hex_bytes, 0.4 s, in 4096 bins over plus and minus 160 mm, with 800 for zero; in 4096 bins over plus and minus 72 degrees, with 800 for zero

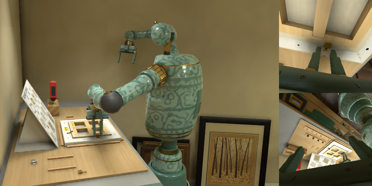R -93 205 1959, -13 92 -36, 94 0 -34, 110. L -190 512 1267, 9 97 -23, 94 0 35, 23. Base. Camera 1450, 1 22 98, 100 -5 0

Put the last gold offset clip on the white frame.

80080080080080080000059771580C7A1839688B04800800800
